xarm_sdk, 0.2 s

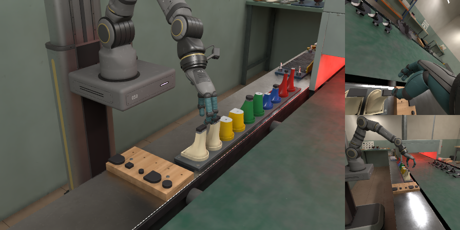R 545 -172 896, 0 1 -100, 83 -56 0, 31, tips 13 18 104, 20 62 106, 6 62 105. Base. Camera 966 -828 1277, -56 70 -44, 78 62 0
arm.set_servo_cartesian([544.8, -172.0, 895.7, -179.8, -0.4, 55.7])
arm.set_gripper_position(331)
arm.move_thumb(13.0, 17.6, 104.4)
arm.move_index(19.7, 61.6, 105.7)
arm.move_middle(5.6, 61.5, 105.3)
base.move(0.0, 0.0, 0.0)

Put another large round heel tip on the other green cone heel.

arm.set_servo_cartesian([545.8, -247.5, 880.3, -180.0, -0.3, 50.7])
arm.set_gripper_position(330)
arm.move_thumb(13.2, 17.6, 104.4)
arm.move_index(20.2, 61.6, 105.7)
arm.move_middle(5.5, 61.3, 105.5)
base.move(-0.1, -0.1, 0.0)
